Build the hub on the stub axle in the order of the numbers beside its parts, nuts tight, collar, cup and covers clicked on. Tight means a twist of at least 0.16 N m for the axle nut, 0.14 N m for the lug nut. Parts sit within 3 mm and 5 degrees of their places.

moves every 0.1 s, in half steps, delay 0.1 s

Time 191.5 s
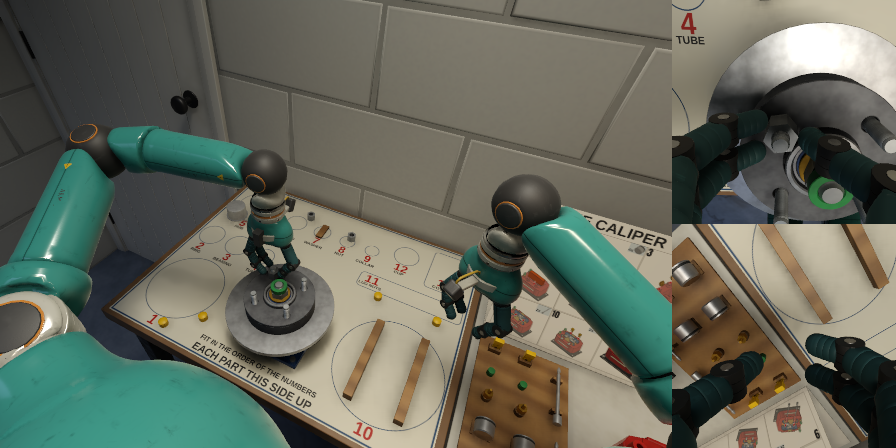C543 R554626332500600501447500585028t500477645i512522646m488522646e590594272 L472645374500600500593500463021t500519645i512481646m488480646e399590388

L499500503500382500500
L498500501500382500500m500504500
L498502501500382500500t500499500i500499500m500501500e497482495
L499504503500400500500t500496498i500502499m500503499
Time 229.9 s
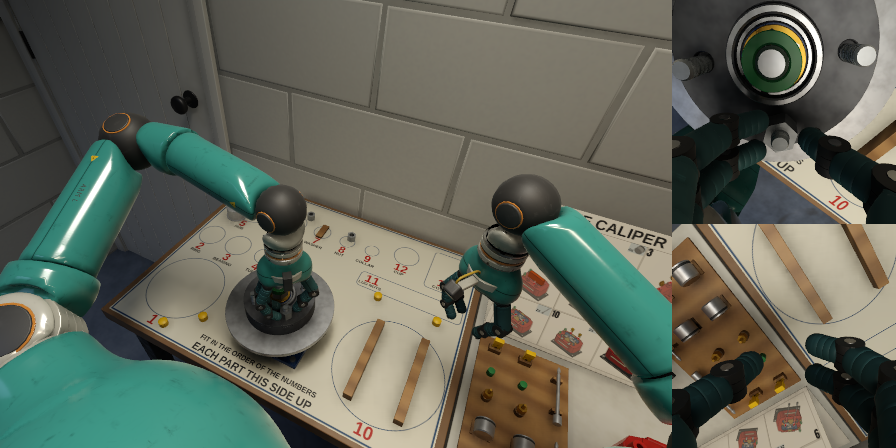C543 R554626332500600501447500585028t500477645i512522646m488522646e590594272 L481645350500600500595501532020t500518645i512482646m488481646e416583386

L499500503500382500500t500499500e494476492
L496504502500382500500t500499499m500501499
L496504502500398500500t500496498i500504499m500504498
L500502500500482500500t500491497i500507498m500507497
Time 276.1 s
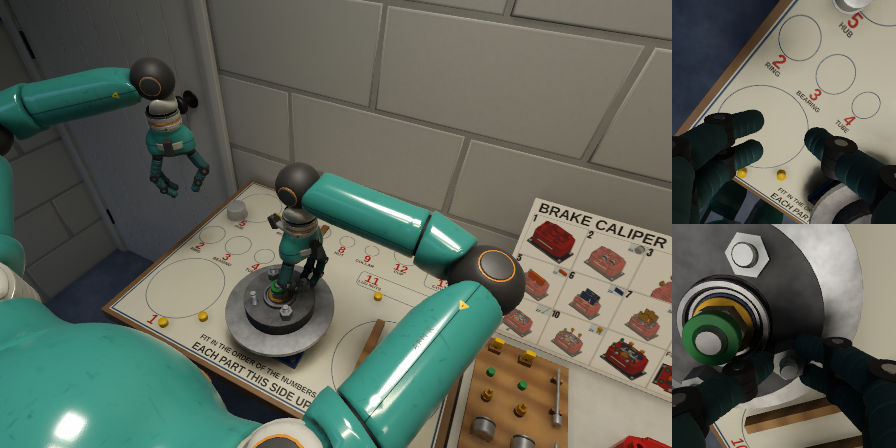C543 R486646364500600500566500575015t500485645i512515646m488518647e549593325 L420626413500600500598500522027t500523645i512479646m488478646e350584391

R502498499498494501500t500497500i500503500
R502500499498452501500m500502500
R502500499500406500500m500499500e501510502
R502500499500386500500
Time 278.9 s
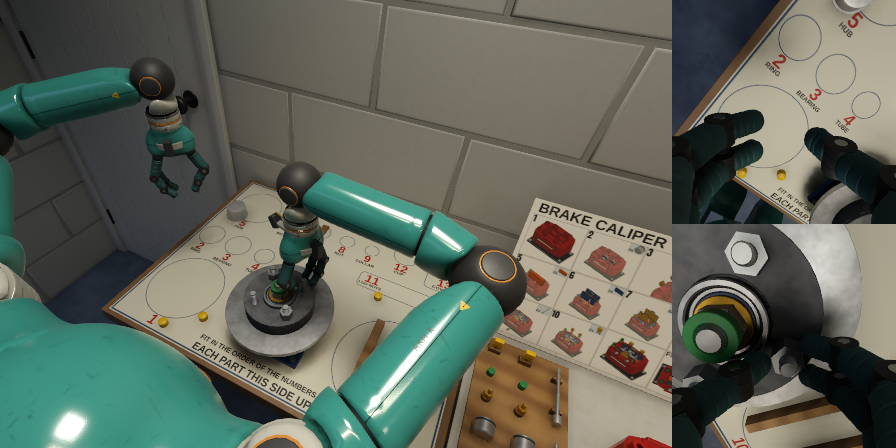C543 R486646364500600500562500579019t500482645i512519647m488518646e549593324 L420626413500600500598500522027t500523645i512479646m488478646e350584391

R504500498498386501500
R504500498498384501500t500502501i500496500m500497501e501512502
R503500501498382501500t500503501i500495500m500496501
R503500501500382500500t500504500i500495500
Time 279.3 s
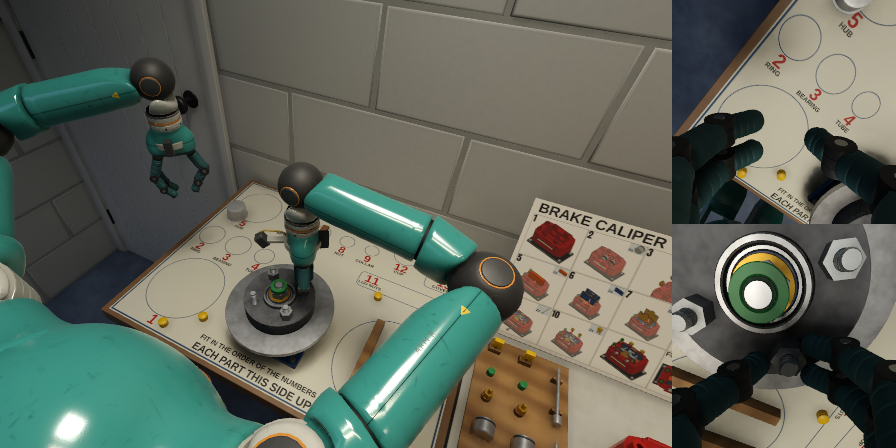C543 R487646364500600500482500598019t500482645i512519647m488518647e549596325 L420626413500600500598500522027t500523645i512479646m488478646e350584391

R501502502498382501500t500501500i500499500m500499500e501510502
R501504502498398501500t500503498i500497498m500497498
R500504500500480500500t500507497i500494497m500495497
R498502496502568499500m500494498
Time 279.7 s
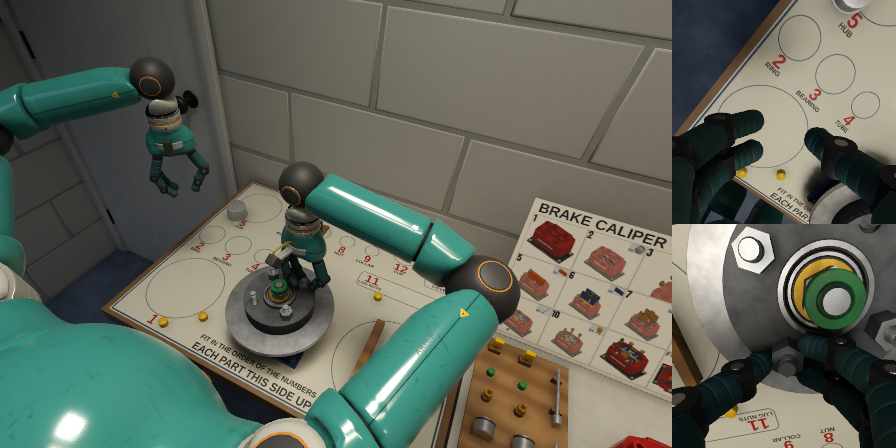C543 R487646365500600500421500561016t500484645i512517647m488516647e549599325 L420626413500600500598500522027t500523645i512479646m488478646e350584391

R498500496502610499500t500508497m500494498
R497500499500618500500i500494499
R497500499500618500500m500493498e498478496
R497500499502618499500t500508497i500493498m500492498
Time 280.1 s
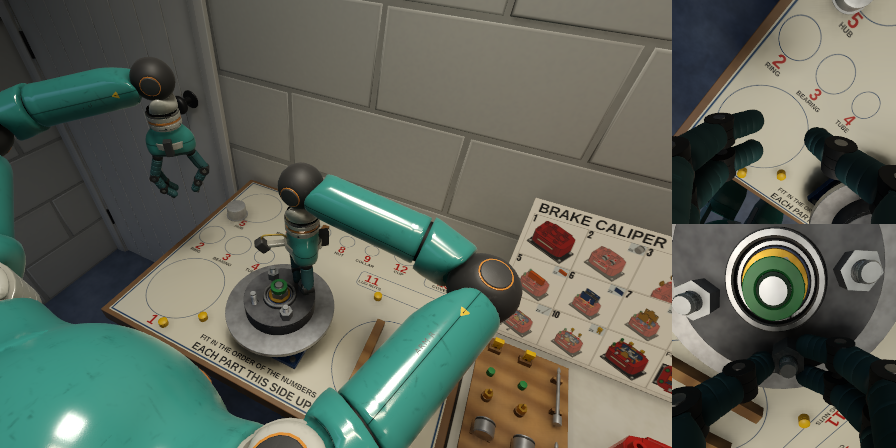C543 R487646364500600500487500599013t500485645i512516646m488515646e549597325 L420626413500600500598500522027t500523645i512479646m488478646e350584391

R496500500502616499500t500509497
R496500502500608500500t500507497i500495498m500494498
R498498501500566500500t500502499i500498499m500498499
R498498501500524500500t500499500i500501500m500501500
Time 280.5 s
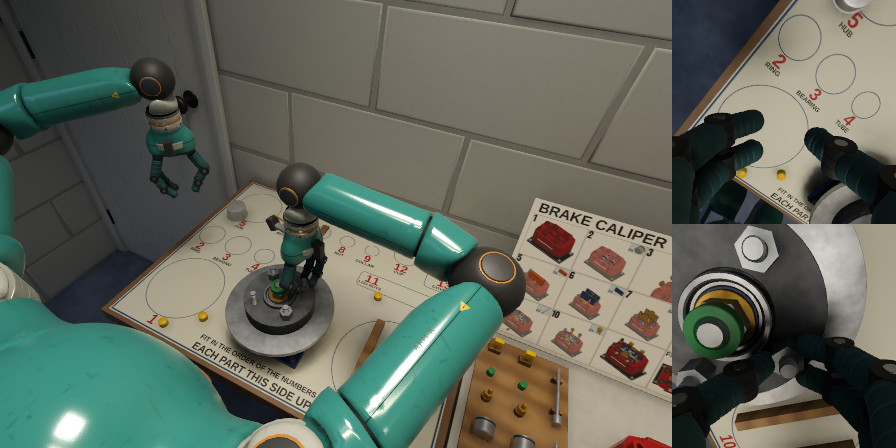C543 R486646364500600500563500577013t500486645i512516646m488515646e549594324 L420626413500600500598500522027t500523645i512479646m488478646e350584391

R500498500500506500500t500498500i500502500m500502500
R500498500500494500500t500497500i500503500m500503500
R500498500500452500500
R502498499500406500500
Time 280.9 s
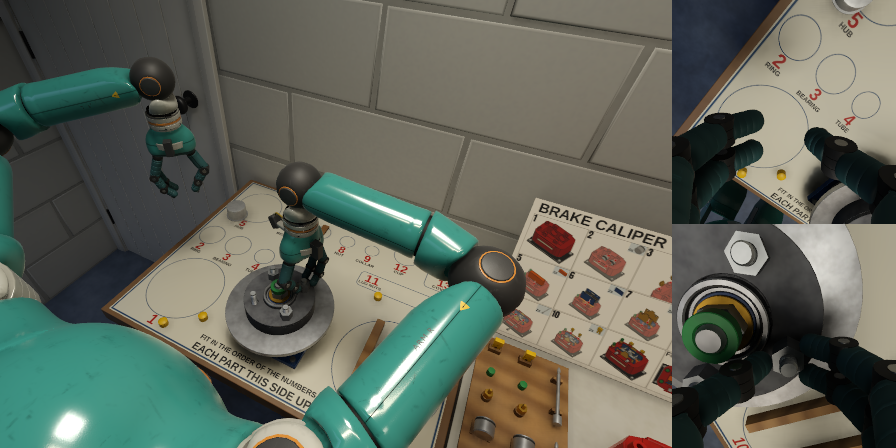C543 R486646364500600500566500575018t500483645i512519646m488518647e549593324 L420626413500600500598500522027t500523645i512479646m488478646e350584391

R504500498500386500500m500501499e501512502
R504502498498382501500t500503501i500496500m500496500
R503500501498382501500
R503500501498382501500t500504500i500496500e501512502
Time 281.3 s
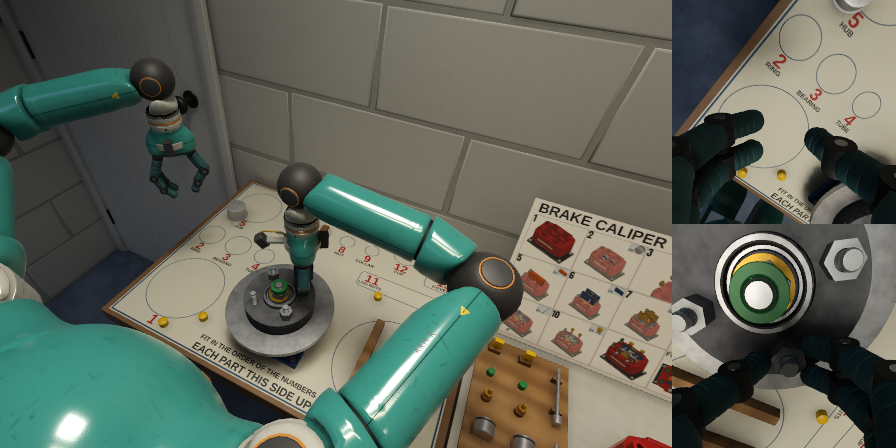C543 R487646364500600500482500598018t500483645i512519646m488518646e549596325 L420626413500600500598500522027t500523645i512479646m488478646e350584391

R503502501498382501500t500501500i500499500m500500499
R501504502498398501500t500504498i500498499m500497499
R500502500500482500500t500508497i500494498m500493498
R499500498502570499500m500493498e499490498
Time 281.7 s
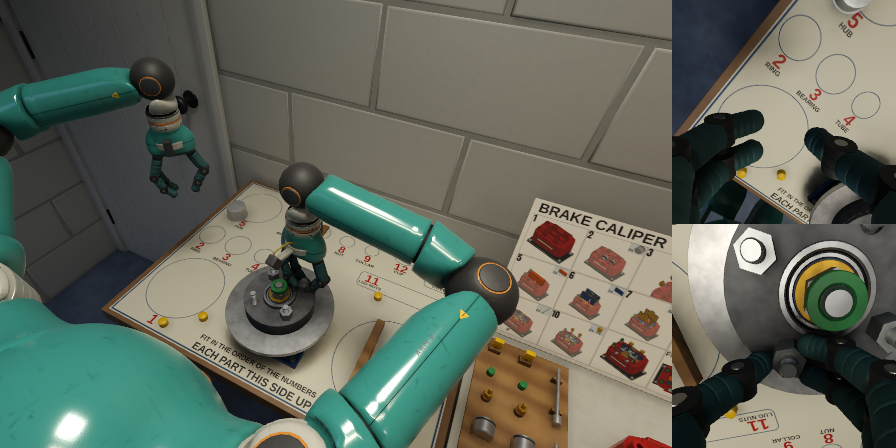C543 R487646364500600500420500560016t500484645i512517646m488517646e550600325 L420626413500600500598500522027t500523645i512479646m488478646e350584391

R497500499502610499500t500507497i500496499
R497500499500616500500i500497499e500480496
R497500499500618500500
R498500501502618499500t500507497i500496498m500492497
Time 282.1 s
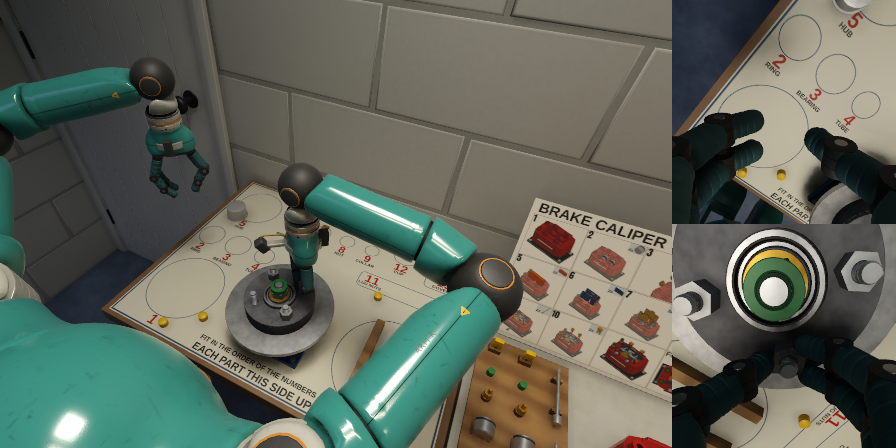C543 R487646364500600500487500599014t500485645i512515646m488517647e549597325 L420626413500600500598500522027t500523645i512479646m488478646e350584391

R498500501502618499500i500497499m500493498
R498498501502608499500t500505498m500495498
R498498501500566500500t500502500i500499500m500498500
R500498500500524500500t500499500i500501500m500501500
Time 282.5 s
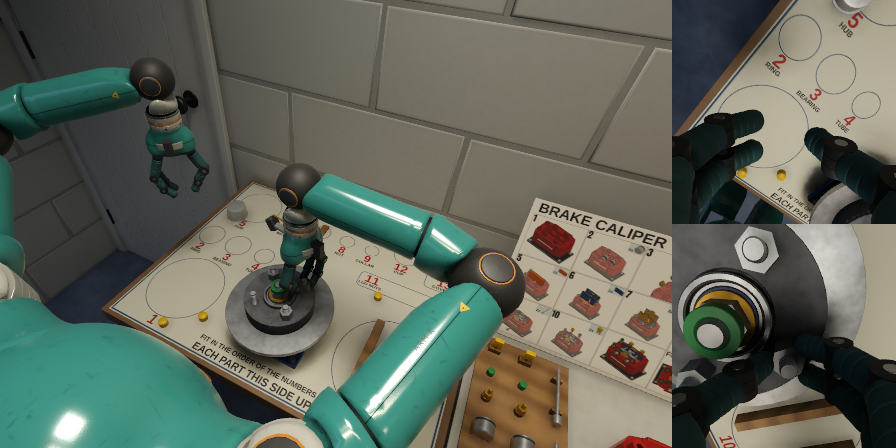C543 R486646364500600500563500577014t500485645i512515646m488517646e549594325 L420626413500600500598500522027t500523645i512479646m488478646e350584391

Rt500498500i500502500m500502500
R500498500500494500500t500497500i500504500m500503500
R502498499500452500500i500503500e498500501
R502498499498406501500t500498500m500501500
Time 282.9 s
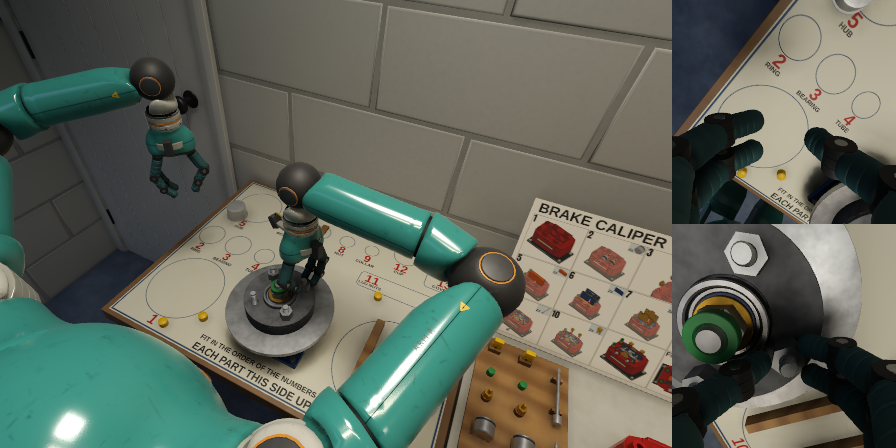C543 R486646364500600500562500578020t500482645i512518646m488520647e549594325 L420626413500600500598500522027t500523645i512479646m488478646e350584391

R502500499498386501500t500498500
R502502499498382501500t500504500i500497501m500495500e503512501
R503500501498382501500t500505500i500496501
R503500501498382501500i500496500m500495500
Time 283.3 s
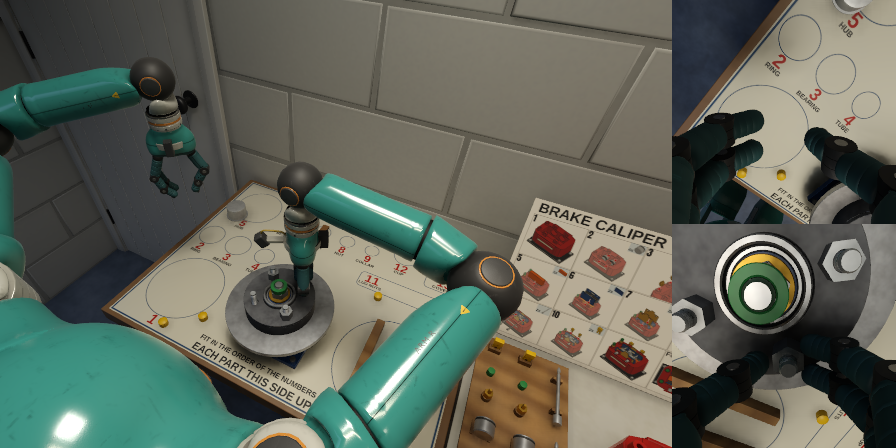C543 R487646364500600500493500600021t500481645i512519646m488519647e549596325 L420626413500600500598500522027t500523645i512479646m488478646e350584391

R503502501498382501500t500501499i500499499m500498499
R503504501500390500500t500505497i500497498m500496498
R501504502500432500500t500509496i500493497m500494497
R500502500500476500500t500510496i500490497m500494498
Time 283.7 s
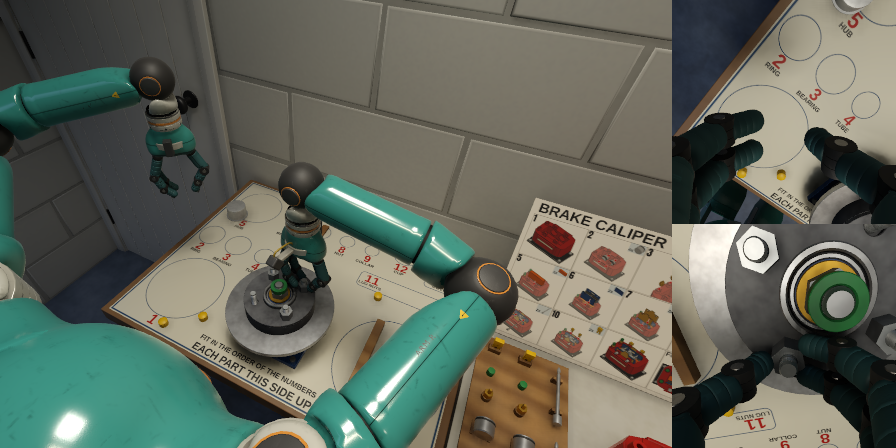C543 R487646364500600500415500553015t500485645i512517646m488515646e549600326 L420626413500600500598500522027t500523645i512479646m488478646e350584391

Rt500506498i500493498m500497499e503492496
hold
Ri500494498
R500500500500508500500
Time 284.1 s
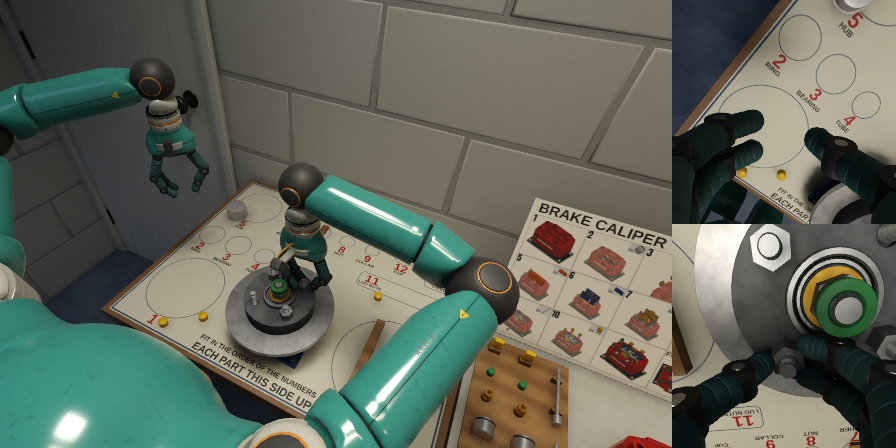C543 R487646364500600500413500549014t500485645i512517646m488515646e550599325 L420626413500600500598500522027t500523645i512479646m488478646e350584391

R499500498500550500500
R499500498500594500500i500493498
R497500499500614500500t500507498m500496499
R497500499502618499500
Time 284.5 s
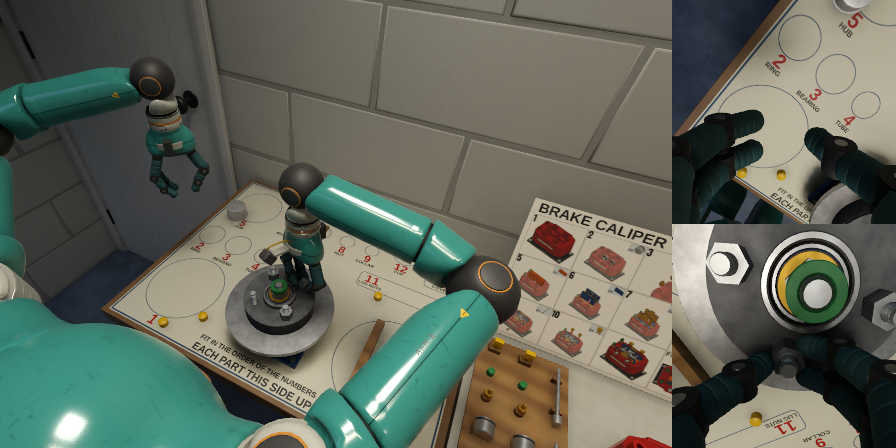C543 R487646364500600500437500578014t500485645i512517646m488515646e550599325 L420626413500600500598500522027t500523645i512479646m488478646e350584391

R497500499502618499500t500508497i500492498m500495499e500480496
R497500499502618499500t500509496i500491497m500495498
R496500502502616499500
R496500502500608500500t500506498i500493498m500496499
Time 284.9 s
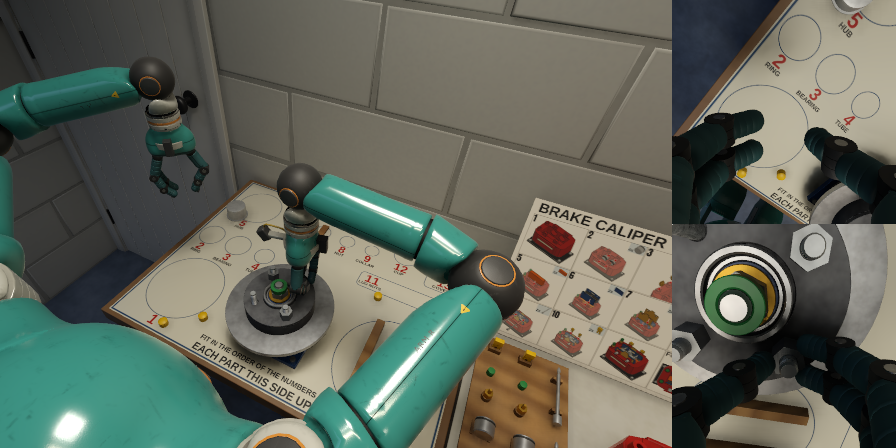C543 R487646364500600500532500595013t500486645i512517646m488515646e549595325 L420626413500600500598500522027t500523645i512479646m488478646e350584391

R498498501500566500500t500502500i500498500m500499500
R500498500500522500500t500499500i500501500m500501500
R500498500500504500500t500498500i500502500m500502500
R500498500500494500500t500497500i500503500m500503500
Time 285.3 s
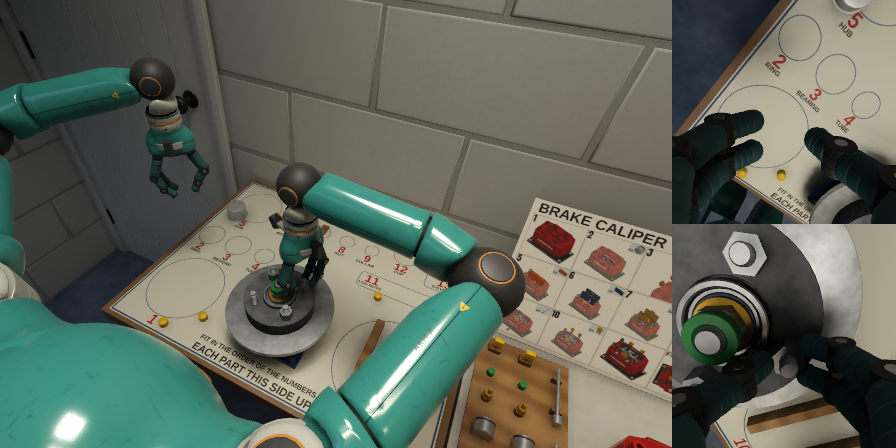C543 R486646364500600500567500574016t500484645i512518647m488516646e549594325 L420626413500600500598500522027t500523645i512479646m488478646e350584391

R500498500500452500500
R502500499500408500500m500502500e499508503
R504500498498386501500
R504500498498382501500t500504500i500495499
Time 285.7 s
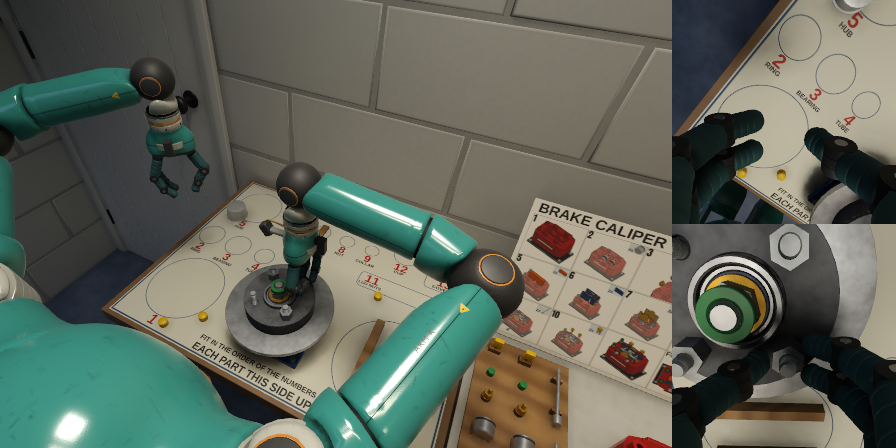C543 R486646364500600500536500593021t500482645i512520647m488519646e549595325 L420626413500600500598500522027t500523645i512479646m488478646e350584391

R503500501498382501500i500494499e499510503
R503502501498382501500i500494500
R501502502498382501500t500501500i500498500m500499500
R501504502500398500500t500505498i500496499m500496499
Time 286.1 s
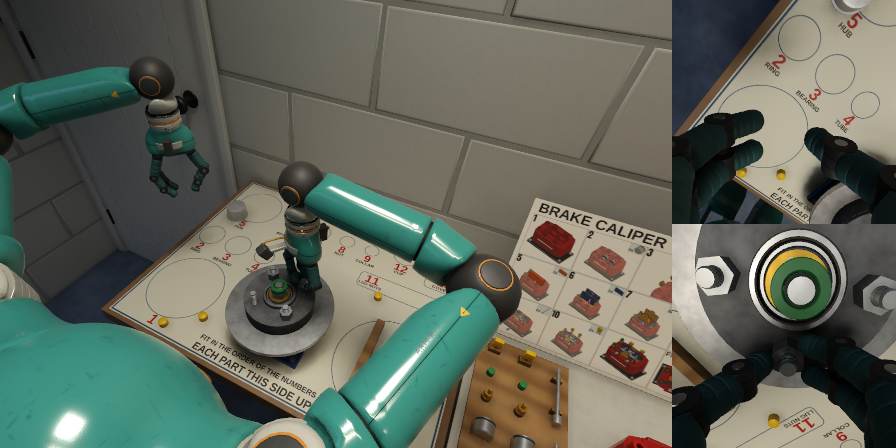C543 R487645364500600500450500587017t500484645i512517647m488519646e549598325 L420626413500600500598500522027t500523645i512479646m488478646e350584391

R501502502500482500500t500509496i500495497m500492498
R500502500500570500500t500510496i500494497e499488498
R498500501502610499500t500510496i500493497m500491497
R498500501502618499500i500494498
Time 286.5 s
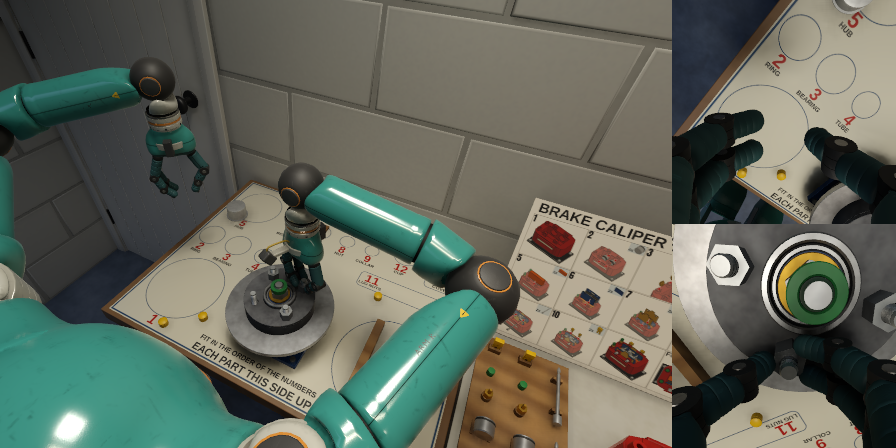C543 R487646364500600500446500584013t500486645i512514646m488518646e549599325 L420626413500600500598500522027t500523645i512479646m488478646e350584391

R498500501502618499500
R498498501502618499500m500492498e500480496
R498498501502616499500
R498498501502606499500t500507497i500496499m500494498
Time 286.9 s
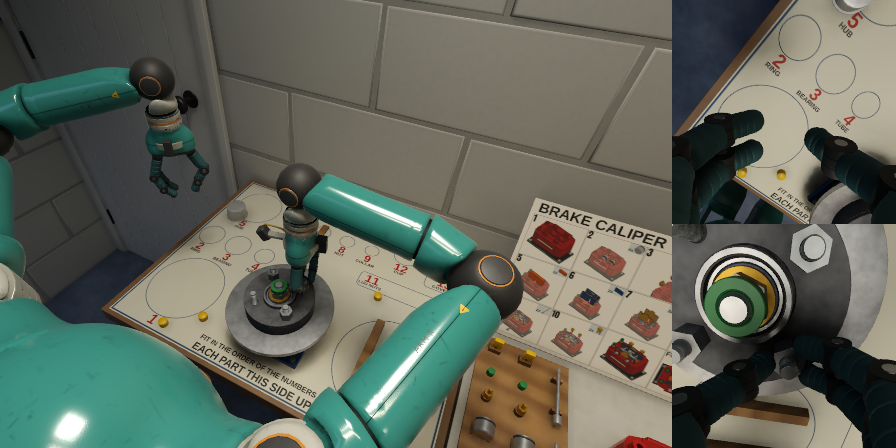C543 R486646364500600500532500595013t500486645i512514646m488517646e549596325 L420626413500600500598500522027t500523645i512479646m488478646e350584391

R500498500500568500500t500503499i500499499m500498499
Rt500499500i500501500m500501500
R500496500500504500500t500498500i500502500m500502500
R502498499500494500500t500497500i500503500m500503500
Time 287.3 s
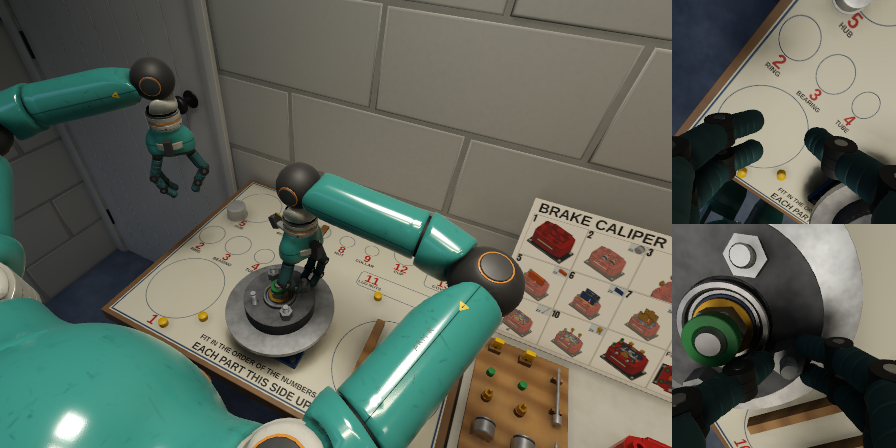C543 R486646364500600500567500574016t500484645i512516646m488519647e549594325 L420626413500600500598500522027t500523645i512479646m488478646e350584391

R502498499500452500500
R502500499500406500500m500500499
R502500499498386501500m500498500e501510502
R502500499498384501500t500503500i500498501m500496500
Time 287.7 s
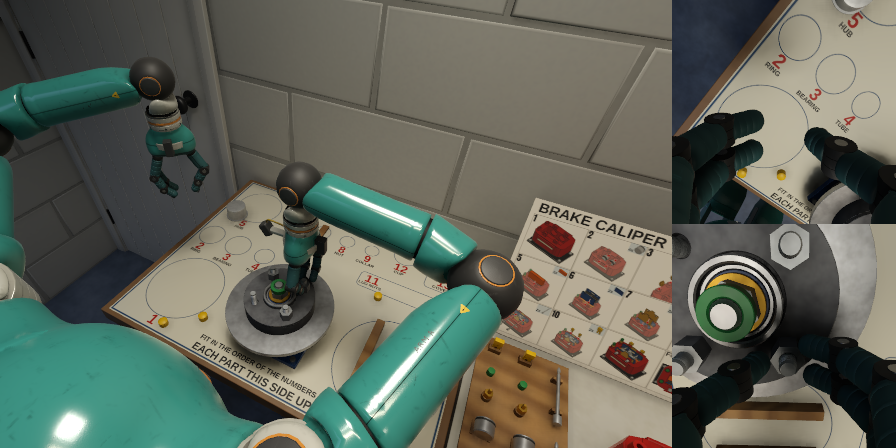C543 R487646364500600500525500597020t500482645i512518646m488520646e549595325 L420626413500600500598500522027t500523645i512479646m488478646e350584391

R503500501498384501500t500504501i500497501
R503502501498382501500t500504500i500496500m500496500
R503502501498382501500t500501500i500499500m500499500e501512502
R503504501500398500500t500505498i500497499m500497499
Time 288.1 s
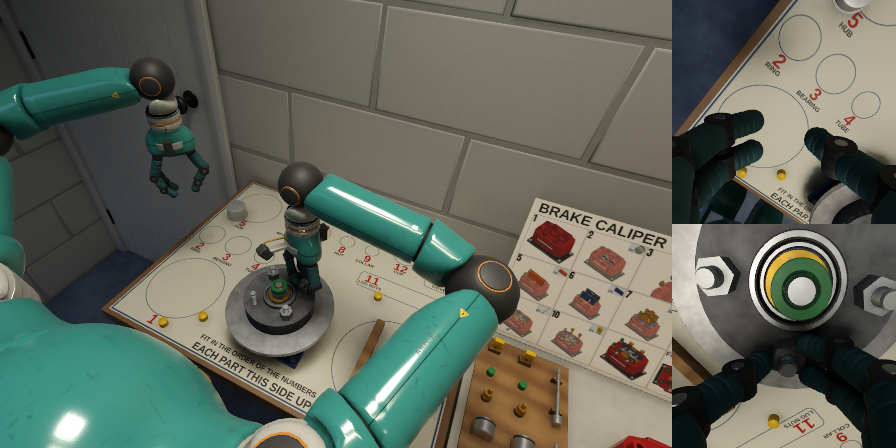C543 R487646364500600500441500580016t500484646i512516647m488517647e549599325 L420626413500600500598500522027t500523645i512479646m488478646e350584391

R501504502500482500500t500509496i500494498m500494498
R498502501500570500500t500511495i500492497m500493498
R497500499502610499500t500509496i500494497m500495498
R497500499502618499500t500510496i500493497m500495498e500480496
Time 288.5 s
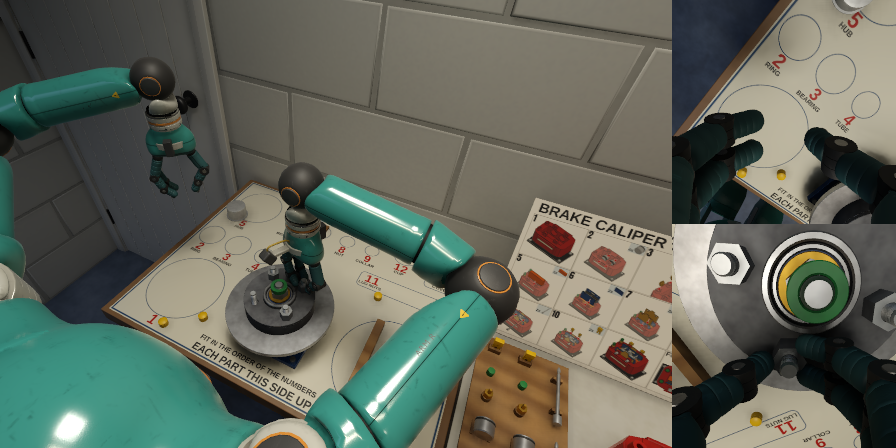C543 R487646364500600500446500584014t500485645i512516646m488516646e549599325 L420626413500600500598500522027t500523645i512479646m488478646e350584391

R496500502502618499500
R496500502502618499500t500508496i500494498
R498500501502616499500t500509496i500493498
R499500503502608499500t500507497i500495498m500496498
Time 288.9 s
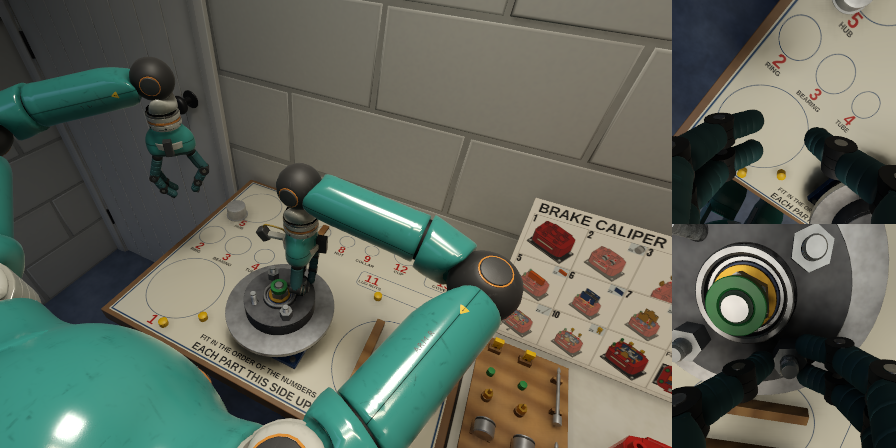C543 R487646364500600500531500595014t500485645i512516646m488516646e549596325 L420626413500600500598500522027t500523645i512479646m488478646e350584391

R499498503500568500500t500503500i500498500m500499500e497486499
R500496500500524500500t500499500i500501500m500501500
Rt500498500i500502500m500502500
R500498500500494500500t500497500i500503500m500503500
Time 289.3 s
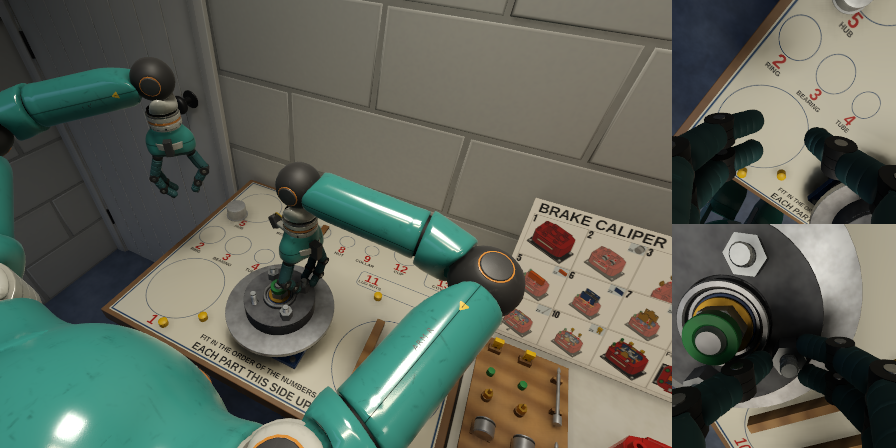C543 R486646364500600500567500574016t500484646i512516646m488517646e549593325 L420626413500600500598500522027t500523645i512479646m488478646e350584391

R502500499500452500500t500498500
R502500499498406501500t500498500i500501500m500501500
R502500499498386501500t500498500
R502500499498384501500t500504500i500496500m500497500e501512502
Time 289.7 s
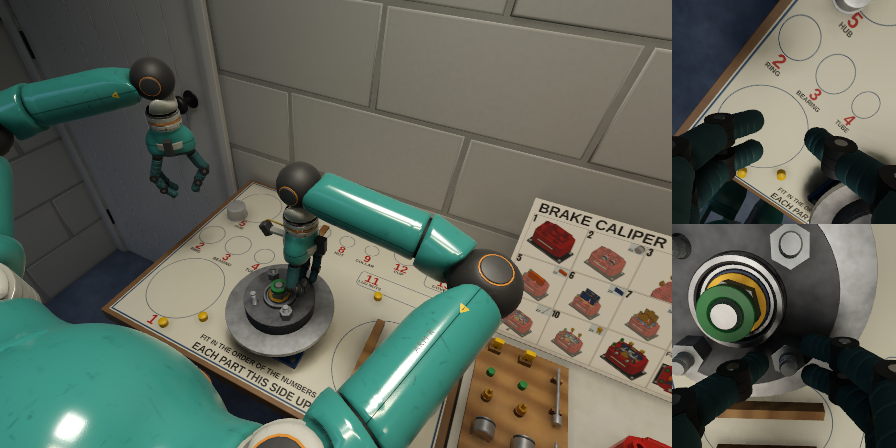C543 R487646364500600500526500597022t500481645i512519646m488519646e549595325 L420626413500600500598500522027t500523645i512479646m488478646e350584391

R503500501498382501500m500496500
R503500501499382503500t500505500i500496500
R503504501499382503500t500501500i500496500m500496500
R503504501500390500500t500503499i500498499m500499500e499512503
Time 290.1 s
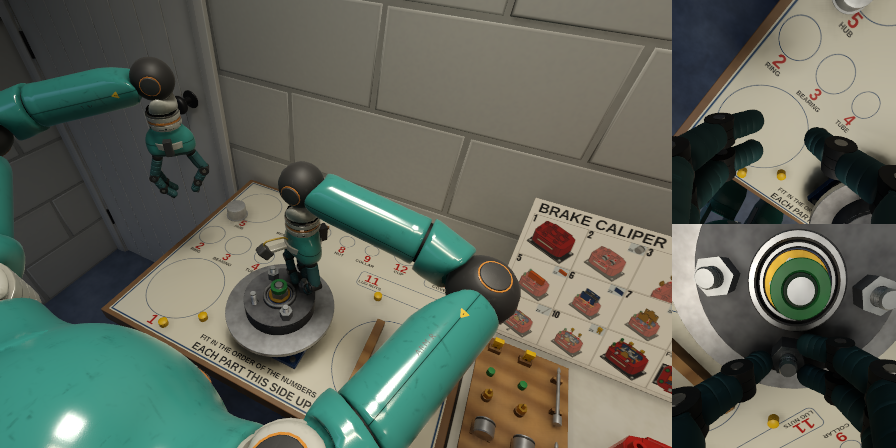C543 R487646364499600500441499581016t500484646i512517647m488516646e549599325 L420626413500600500598500522027t500523645i512479646m488478646e350584391

R501504502499432498500t500506498i500494498m500497499
R500502500500476500500t500510496i500491497m500495498
Rt500510496i500491497m500494498
Rt500511496i500491497m500494498
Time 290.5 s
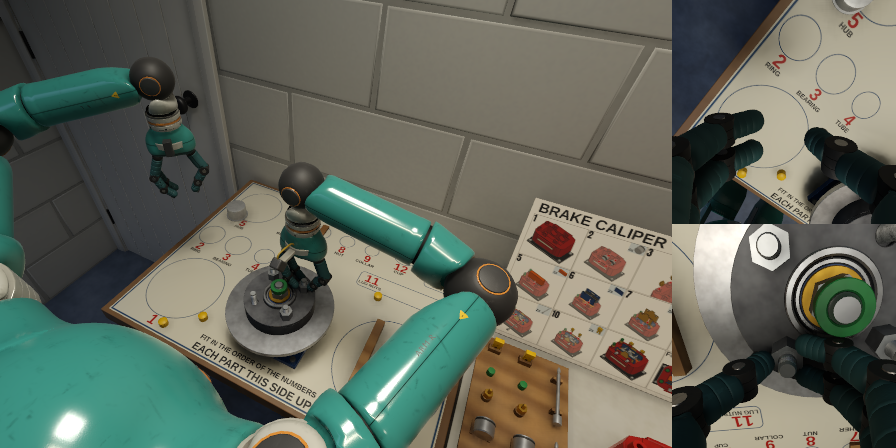C543 R487646365500600501413500549013t500485645i512515646m488515646e549600326 L420626413500600500598500522027t500523645i512479646m488478646e350584391

R500500500500508500500
R499500498499550498500t500510496
R499500498499594498500m500493498
R497500499502614499500e502480495
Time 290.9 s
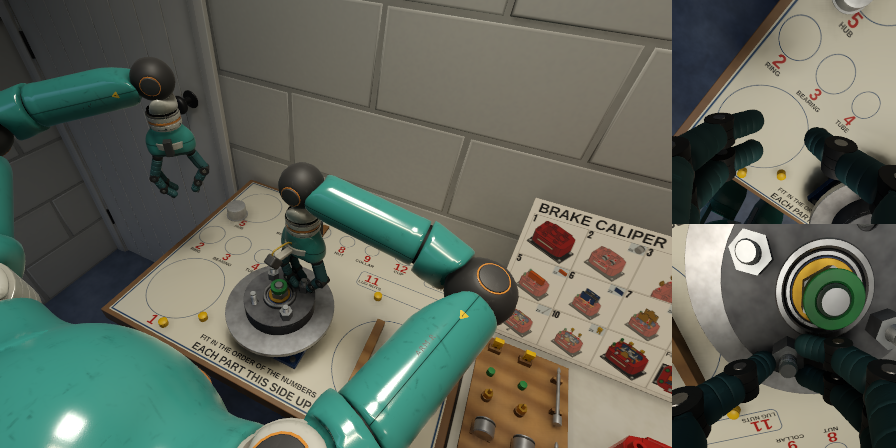C543 R487646364500600500429500570013t500486645i512515646m488515646e549600325 L420626413500600500598500522027t500523645i512479646m488478646e350584391

R497500499502618499500
R497500499502618499500
R497500499502618499500
R497500499502616499500
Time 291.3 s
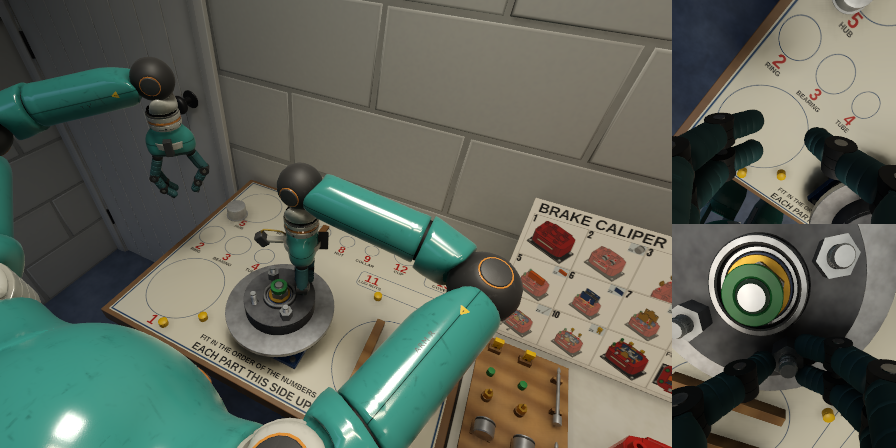C543 R487646364500600500510500600013t500486645i512515646m488515646e549596325 L420626413500600500598500522027t500523645i512479646m488478646e350584391

R498500501500608500500t500507497i500493498m500495498e496484500
R498498501500568500500t500502499i500498499m500498499
Rt500499500i500501500m500501500
R500498500500504500500t500498500i500502500m500502500
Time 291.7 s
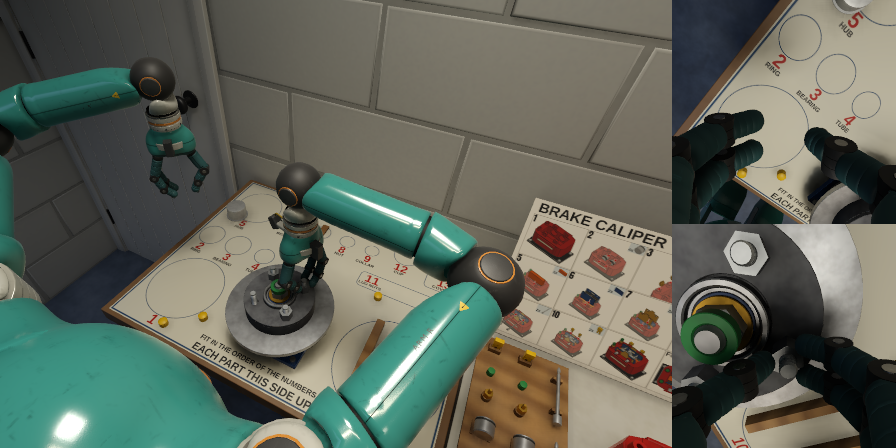C543 R486646364500600500567500575014t500485645i512516647m488516646e549594325 L420626413500600500598500522027t500523645i512479646m488478646e350584391

R500498500500494500500t500497500i500503500m500503500
R500498500500452500500t500497500i500503500m500503500
R502498499500406500500m500503500
R504500498498386501500
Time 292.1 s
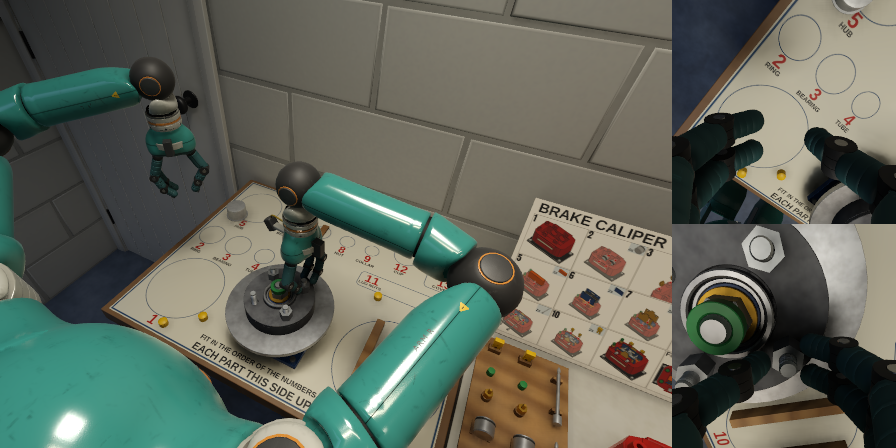C543 R486646364500600500546500589020t500482645i512519647m488519646e549594325 L420626413500600500598500522027t500523645i512479646m488478646e350584391

R502500499498384501500t500504500i500495500m500496500e501512502
R503500501498384501500
R503500501498382501500t500504500i500494500
R503504501498382501500i500499499m500496500e501512502
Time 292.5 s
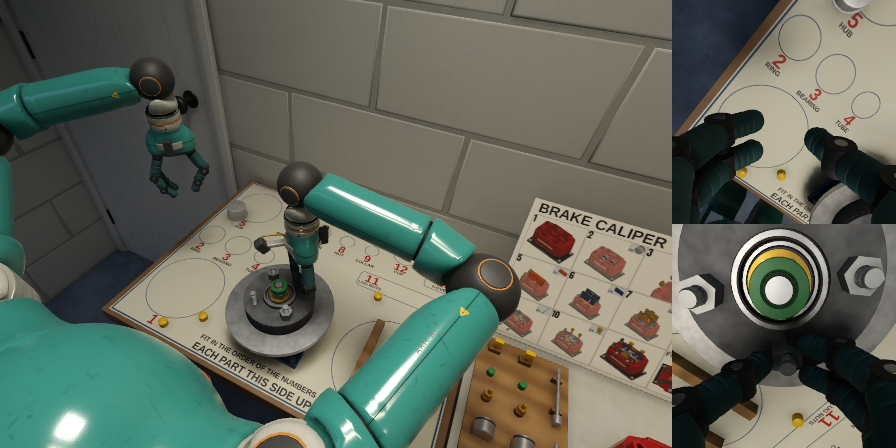C543 R487645364500600500461500592016t500484645i512517647m488517646e549598325 L420626413500600500598500522027t500523645i512479646m488478646e350584391

R501504502498398501500t500503499i500497499m500498500
R500504500500482500500t500508497i500495498m500495498
R500502500500562500500t500511495i500492497m500493497
R500502500500564500500
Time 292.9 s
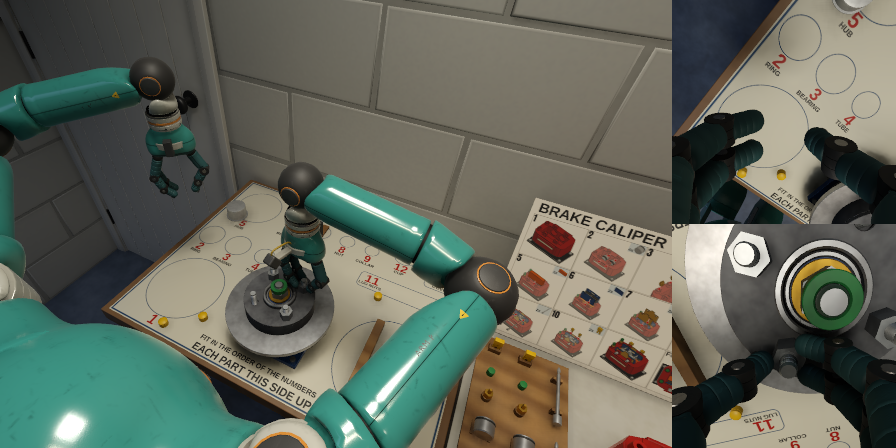C543 R487646364500600500423500564015t500484646i512515647m488517647e549600326 L420626413500600500598500522027t500523645i512479646m488478646e350584391

R500502500500530500500t500507497i500495498m500494498
R500500500t500502500i500499500m500498500
R501498502500502500500t500498501i500502501m500501500
R501498502500502500500t500497500i500503500m500502500
